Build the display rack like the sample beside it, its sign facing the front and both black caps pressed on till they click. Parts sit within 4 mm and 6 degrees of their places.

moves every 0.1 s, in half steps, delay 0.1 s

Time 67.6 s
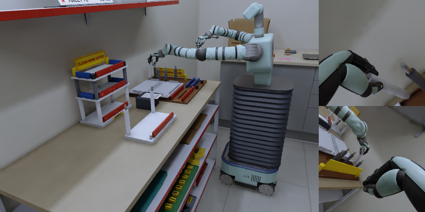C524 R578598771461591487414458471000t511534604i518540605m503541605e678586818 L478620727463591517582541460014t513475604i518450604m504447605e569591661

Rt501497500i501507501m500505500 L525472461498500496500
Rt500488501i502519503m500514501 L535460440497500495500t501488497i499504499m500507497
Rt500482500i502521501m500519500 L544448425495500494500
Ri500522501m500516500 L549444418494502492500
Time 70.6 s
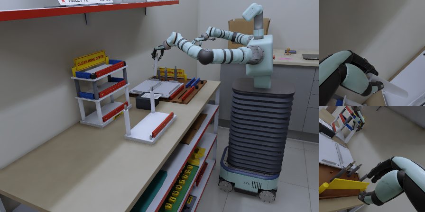C524 R565598745461591485415458467033t513517604i518562605m503561605e664586799 L488597664473596509588528461014t514475604i517449605m504447605e563581595

B496560517
B496564519
B497567520
B497569520
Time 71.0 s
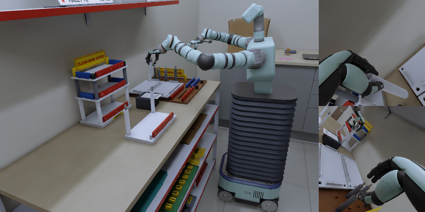C524 R552598713462591483417458463033t513517604i518562605m503561605e649586774 L480597629472596507590528466014t514475604i517449605m504447605e558581565

B496569520
B496569520
B496568520
B496566519
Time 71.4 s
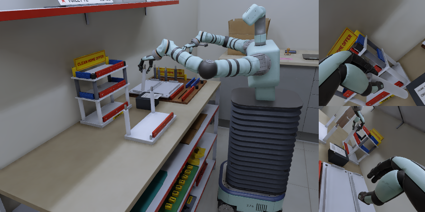C524 R538598676463591481419459458033t513517604i518562605m503561605e631586743 L471597587472596505592528472014t514475604i517449605m504447605e554581529

B497562518
B497559517
B497554516
B498549515
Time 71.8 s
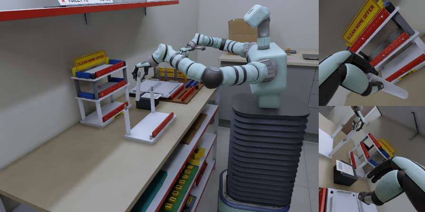C524 R528598642464591479422459453033t513517604i518562605m503561605e617586714 L466597550472596504593528477014t514475604i517449605m504447605e552581495

B498543513
B498536510
B498529508
B499521507
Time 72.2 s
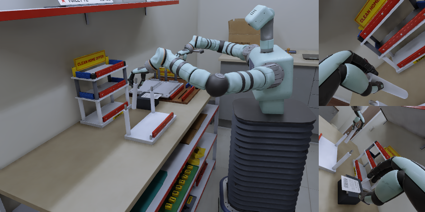C524 R523598620465591478424459450033t513517604i518562605m503561605e609586693 L465597525472596503594528481014t514475604i517449605m504447605e552581472

B500514504
hold
hold
hold
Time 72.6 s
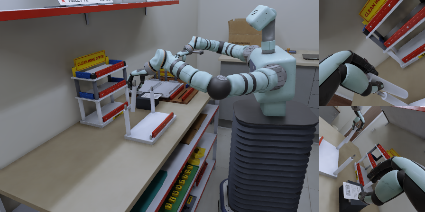C524 R521598614465591478424459449033t513517604i518562605m503561605e606586686 L464597518472596503594528481014t514475604i517449605m504447605e552581465

hold
hold
hold
hold
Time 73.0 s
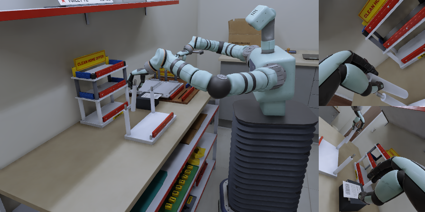C524 R522598615465591477424458450033t513517604i518562605m503561605e606586686 L464597519472596502594528481014t514475604i517449605m504447605e552581465

hold
hold
L512504490500500498500
L521512474497500496500
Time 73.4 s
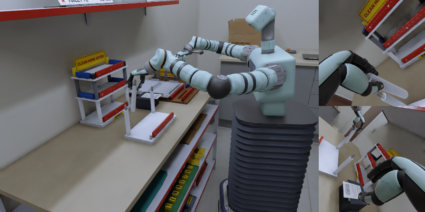C524 R522598615465591477424459450033t513517604i518562605m503561605e606586686 L464597519472596502594528481014t514475604i517449605m504447605e552581465

L531522458497500494500
L538530444497500493500
L543534437496500491500
L545536437496500489500t498488496i500504499m500506498
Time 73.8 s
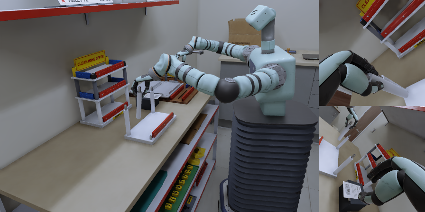C524 R522598614465591477424458450033t513517604i518562605m503561605e606586686 L471604509476597500595523481014t514475604i517449605m504447605e557582457

L544536441496500489500
L539532446496500491500
L526530467
L512524488
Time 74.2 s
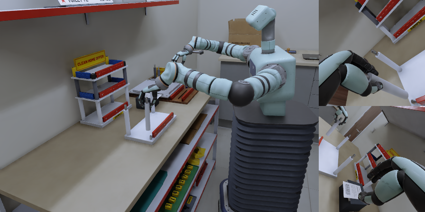C524 R522598614465591477424458450033t513517604i518562605m503561605e606586686 L480612496483598497597516480014t512474604i517449605m503446606e567582446

L504512497t500493498i500502500m500506498
L502502502500500498500
L502496502
Li500502499
